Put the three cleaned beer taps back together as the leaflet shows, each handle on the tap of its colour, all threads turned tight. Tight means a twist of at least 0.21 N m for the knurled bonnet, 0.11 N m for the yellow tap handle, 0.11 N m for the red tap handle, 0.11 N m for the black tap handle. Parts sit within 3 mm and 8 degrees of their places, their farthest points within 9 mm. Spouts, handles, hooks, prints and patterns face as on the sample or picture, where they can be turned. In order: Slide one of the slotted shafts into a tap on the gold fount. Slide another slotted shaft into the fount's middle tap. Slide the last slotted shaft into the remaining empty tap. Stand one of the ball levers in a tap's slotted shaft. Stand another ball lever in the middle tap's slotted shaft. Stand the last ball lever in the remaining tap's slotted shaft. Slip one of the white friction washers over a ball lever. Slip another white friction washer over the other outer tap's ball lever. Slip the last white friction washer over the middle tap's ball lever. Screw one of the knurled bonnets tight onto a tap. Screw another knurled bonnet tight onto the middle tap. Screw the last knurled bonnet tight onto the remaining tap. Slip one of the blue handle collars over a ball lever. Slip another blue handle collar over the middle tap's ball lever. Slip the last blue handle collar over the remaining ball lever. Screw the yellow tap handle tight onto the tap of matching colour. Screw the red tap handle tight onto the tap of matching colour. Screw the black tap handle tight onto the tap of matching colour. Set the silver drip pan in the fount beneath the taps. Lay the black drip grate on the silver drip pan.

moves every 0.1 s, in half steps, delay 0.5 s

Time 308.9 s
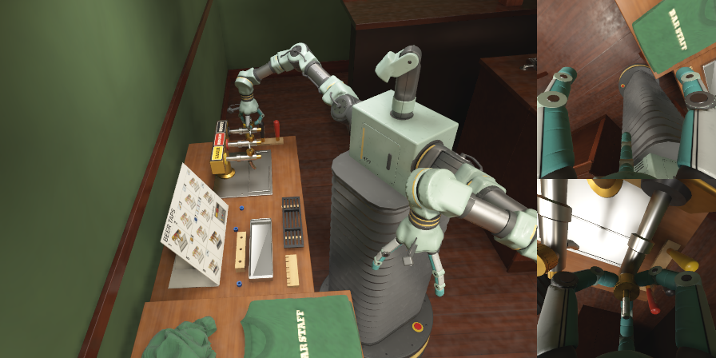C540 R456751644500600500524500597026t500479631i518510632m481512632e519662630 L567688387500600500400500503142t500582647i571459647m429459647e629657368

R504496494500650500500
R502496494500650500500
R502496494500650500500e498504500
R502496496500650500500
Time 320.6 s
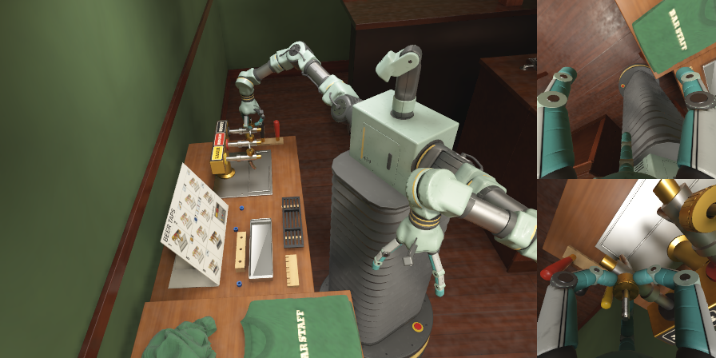C540 R456751644500600500401500486027t500478632i519507632m482513632e518660629 L567688387500600500400500503142t500582647i571459647m429459647e629656368

R502496500500518500500t500509495i482503491m509483491
R504496502500514500500
Ri481504490m509482490
R502496500500498500500
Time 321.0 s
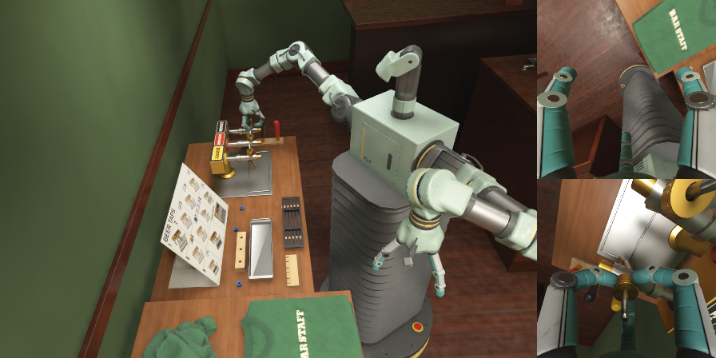C540 R456751644499600500400499505027t500478632i519504632m482515632e517660629 L567688387500600500400500503142t500582647i571459647m429459647e629656368

Ri481506490m508481490
hold
hold
Ri485501492m509481490
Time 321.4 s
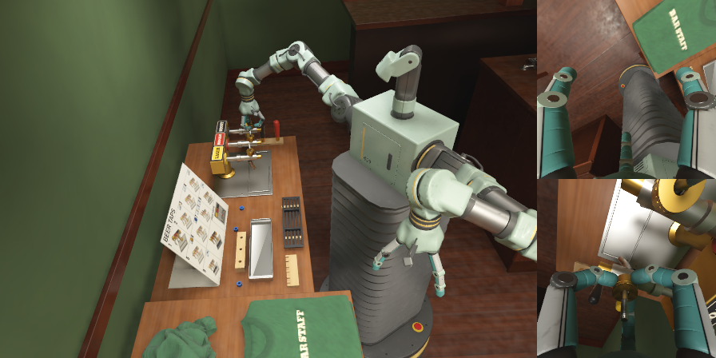C540 R456751643500600500401500513027t500478632i519504632m482515632e517660629 L567688387500600500400500503142t500582647i571459647m429459647e629656368

Rt500508496i491497495m509488493
Rt500503499i498498499m503495498
Rt500499500i502499500m499501500
Rt500498500i503500500m498501500
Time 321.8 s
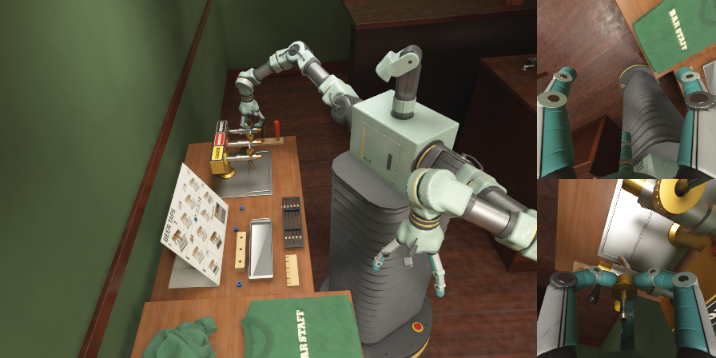C540 R455751643500600500401500511027t500478632i514511631m481514632e517660629 L567688387500600500400500503142t500582647i571459647m429459647e629656368

Rt500497500i503501500m496501500
R504498500t500496500i503502500m496501500
Ri508502501m496501500
Ri508501501m498499500
Ri506500501
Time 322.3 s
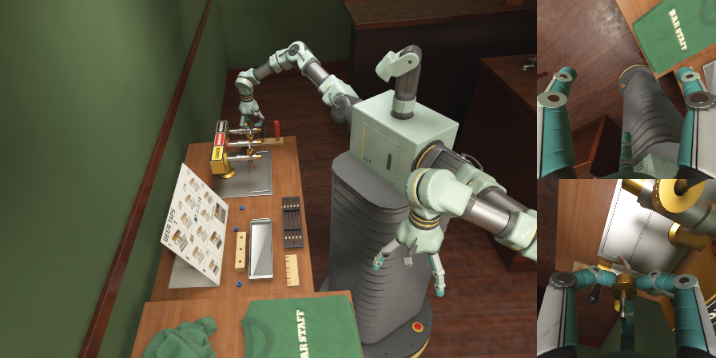C540 R455751643500600500401500511028t500477632i514513632m481514633e517660629 L567688387500600500400500503142t500582647i571459647m429459647e629656368

hold
hold
hold
hold
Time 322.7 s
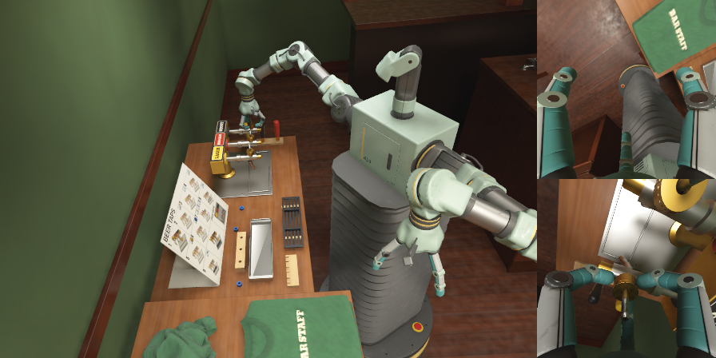C540 R456751644500600500401500511036t500473632i518514632m477516633e517660629 L567688387500600500400500503142t500582647i571459647m429459647e629656368

R504472498
R504452498
R504452500e516488504
R504468500e516508510
Re516526514
Re514532514
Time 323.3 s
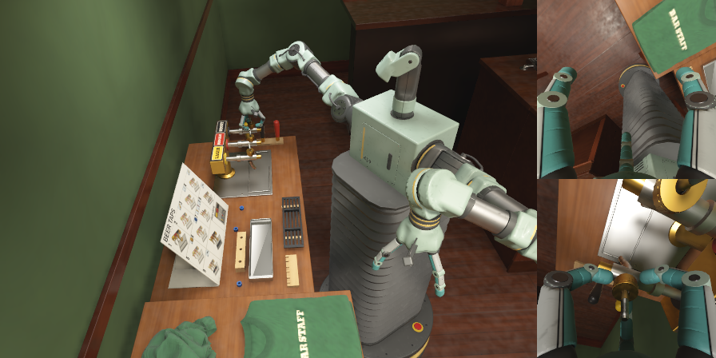C540 R456751644500600500401500511040t500472632i524514633m476514633e517660629 L567688387500600500400500503142t500582647i571459647m429459647e629656368

R502498500e512538514
Re512536512
Re512532510
Re510536510
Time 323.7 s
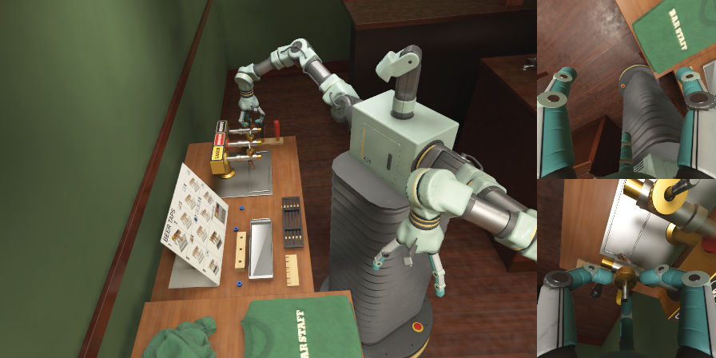C540 R456745644500600500401500511040t500472632i524514633m476514633e519658629 L567688387500600500400500503142t500582647i571459647m429459647e629656368

Re510532508
Re506538508
Re504534506
Re506536506
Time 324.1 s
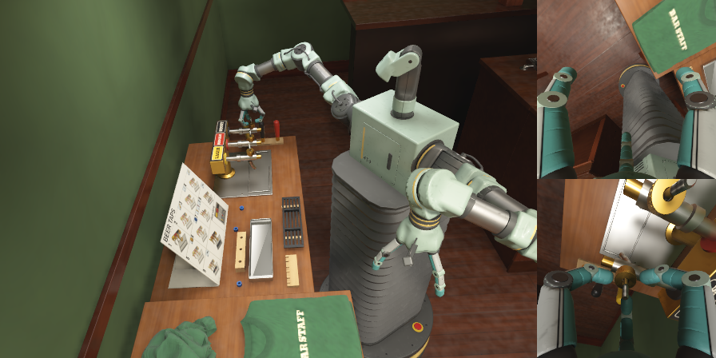C540 R456745644500600500401500511040t500472632i524514633m476514633e522663632 L567688387500600500400500503142t500582647i571459647m429459647e629656368

Re502530504
Re504532504
R502494498t500504500i497498500m503498500e502534504
R502472498t500506500i496497500m504497500
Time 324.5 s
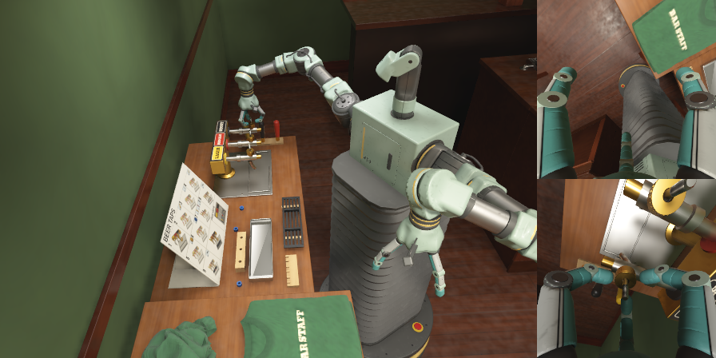C540 R456745644500600500401500511040t500472632i524514633m476514633e524669633 L567688387500600500400500503142t500582647i571459647m429459647e629656368

R502444498i496497500m504497500
R502422492500492500500t500502499i497498498m503498498
R499414480500482500500t500500501i499499500m502499500
R493424452500468500500t500501499i496498498m504498498
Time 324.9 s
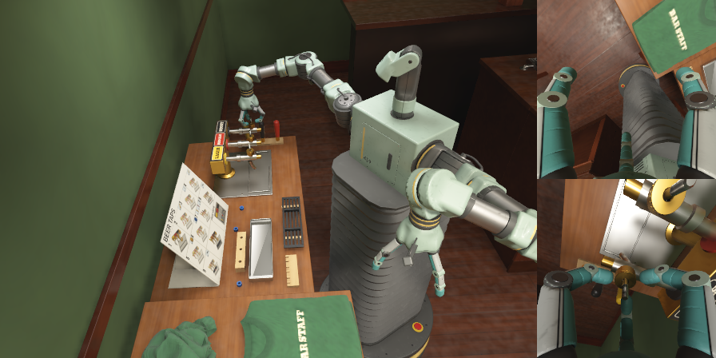C540 R456745644500600500401500511040t500472632i524514633m476514633e525674634 L567688387500600500400500503142t500582647i571459647m429459647e629657368

R486440426500458500500t500500501i500500501m500500501
R481462404500452500500
R481478394500450500500
R483492390500448498500
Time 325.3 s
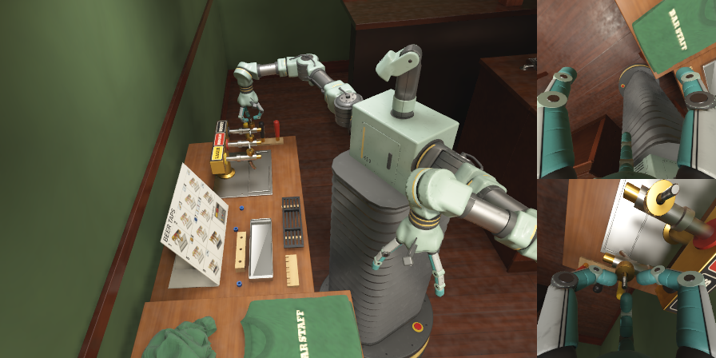C540 R456738643499600500401499510030t500477632i520511632m480512632e526675635 L567688387500600500400500503142t500582647i571459647m429459647e629656368

R485498388500448498500e466512487
R487506388500448498500
R487510388500450500500
R489514390500450500500
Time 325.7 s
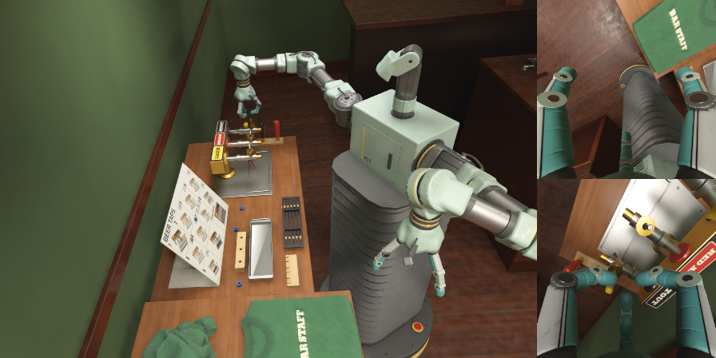C540 R454728634499600500400499490028t500477633i519511632m481511632e524672634 L567688387500600500400500503142t500582647i571459647m429459647e629656368

R489516390500450500500
R491520390500448500500
R491522390500448500500
R491524390500448500500
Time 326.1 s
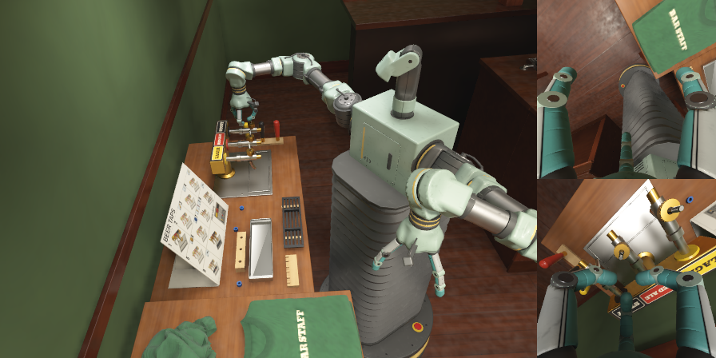C540 R451728616500600500408500462029t500477633i519511633m481511633e519673632 L567688387500600500400500503142t500582647i571459647m429459647e629656368

R491524390498448500500
R493526392498448498500
R495528392500450498500
R495530392500450498500
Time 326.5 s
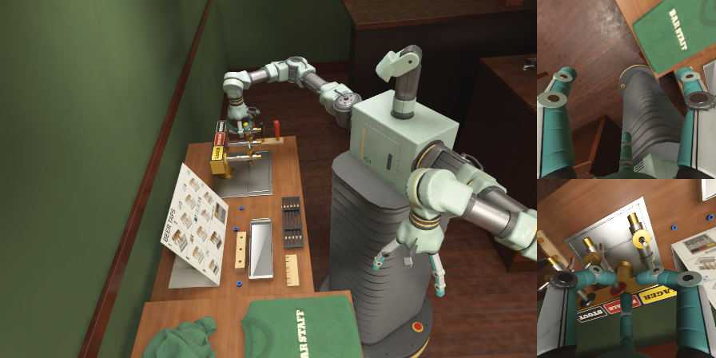C540 R449731598500600501422501437029t500477633i520511633m481511633e512675628 L567688387500600500400500503142t500582647i571459647m429459647e629656368

R495530392500450500500
R495532394500448500500
R495532394500448500500
R497534394498448500500
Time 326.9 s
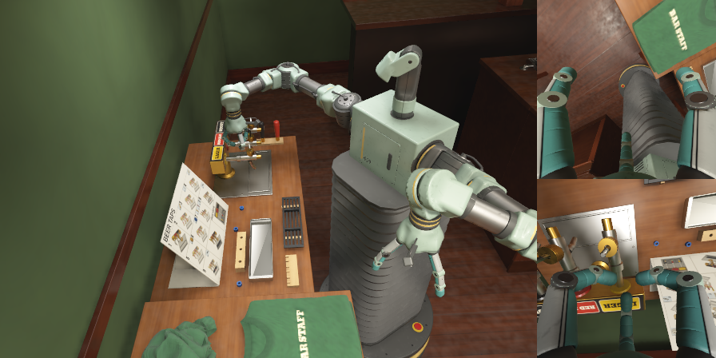C540 R447735580500600501444501417029t500477633i520511633m481511633e503678623 L567688387500600500400500503142t500582647i571459647m429459647e629656368

R497534394498450500500e440524430
R499536396500450498500
R499536396500450498500
R499536396500448500500
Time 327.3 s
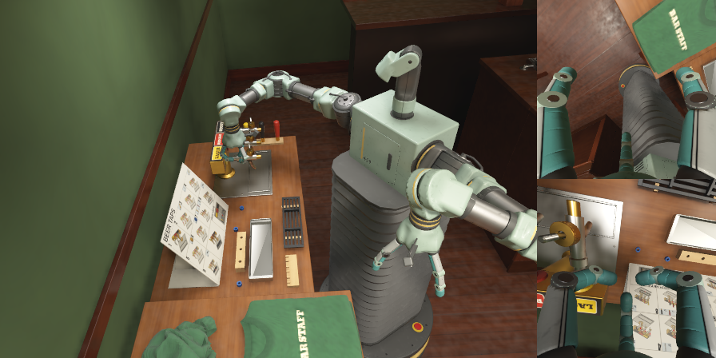C540 R446741563501600501469502405029t500477633i520511633m481511633e493683614 L567688387500600500400500503142t500582647i571459647m429459647e629656368

R499538396498448500500
R499538396498448500500
R499540396500448498500
R499540396500450500500
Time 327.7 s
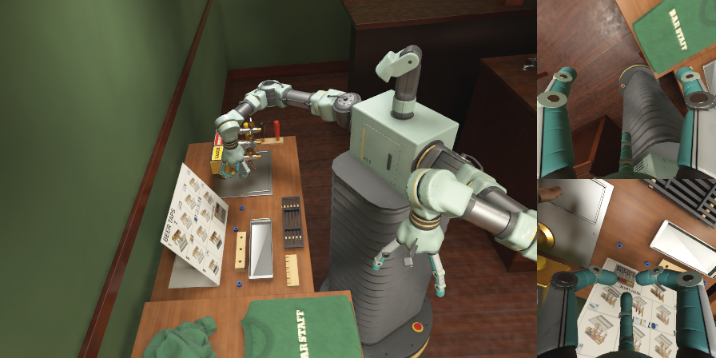C540 R445747545501600501498501400029t500477633i520511633m481511633e483687604 L567688387500600500400500503142t500582647i571459647m429459647e629656368

R499540398500450500500
R501542398498450500500
R501542398498448500500
R503544398498448498500
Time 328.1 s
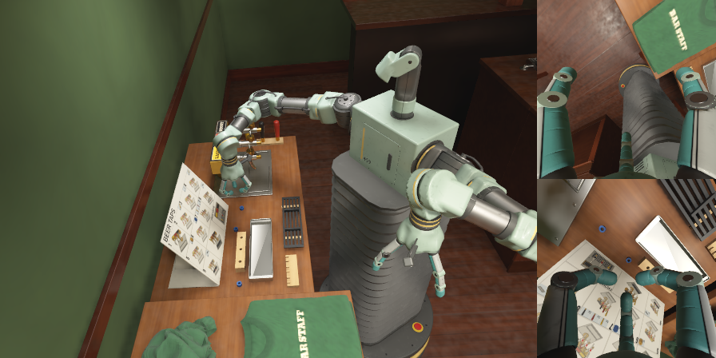C540 R445753528502600502527501404029t500477633i520511633m481511633e475692591 L567688387500600500400500503142t500582647i571459647m429459647e629656368

R501544400500448498500
R503544400500450498500
R501544400498450500500
R503546400498450500500
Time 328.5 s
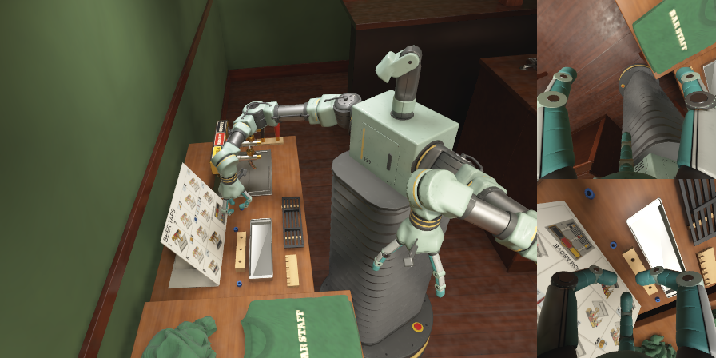C540 R445760511502600502553501415029t500477633i520511633m481511633e470696576 L567689387500600500400500503142t500582647i571459647m429459647e629656368

R503546402498448500500
R503548402498448500500
R503548402498448500500
R505550404498450500500
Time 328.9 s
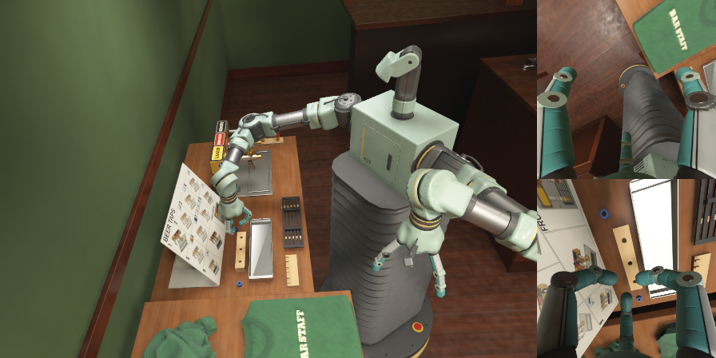C540 R445768495503600502575500434029t500477633i520511633m481511633e467700560 L567689387500600500400500503142t500582647i571459647m429459647e629656368

R505550406500450500500
R506548416500454500500
R506544426498458500500
R505534446498468500500
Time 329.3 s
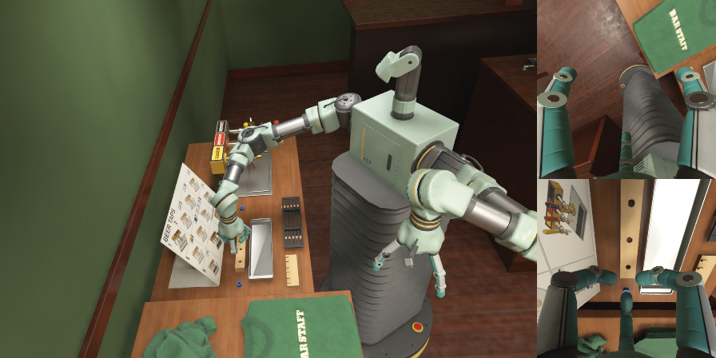C540 R446776478503600502591499458029t500477633i520511633m481511633e467703542 L567689387500600500400500503142t500582647i571459647m429459647e629656368

R503526464498476500500
R502516482
hold
hold
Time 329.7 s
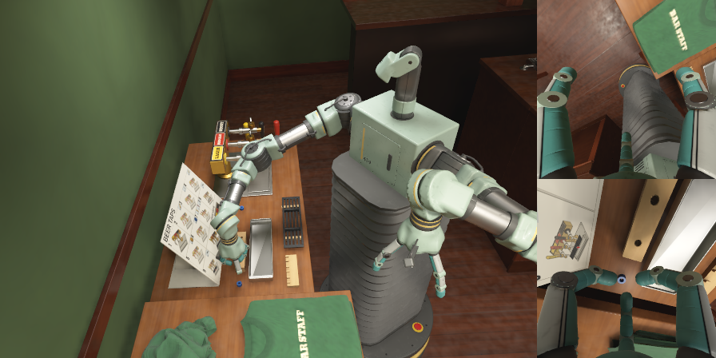C540 R446785462503600503599498485029t500477633i520511633m481511633e472707524 L567689387500600500400500503142t500582647i571459647m429459647e629656368

hold
R502496502
hold
hold
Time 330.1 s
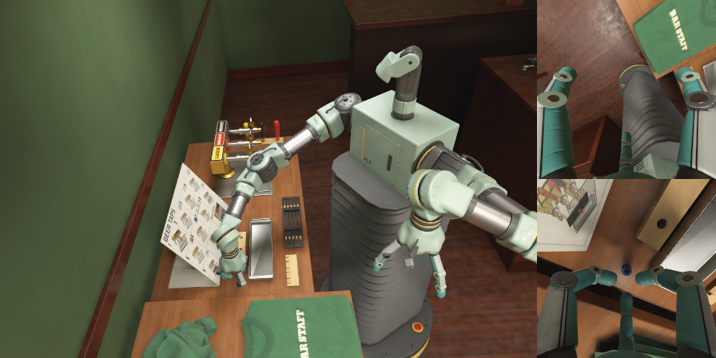C540 R447790455503600503600497501029t500477633i520511633m481511633e476710513 L567689387500600500400500503142t500582647i571459647m429459647e629656368

hold
hold
R500496506
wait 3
R504518506
R506536506500498500500
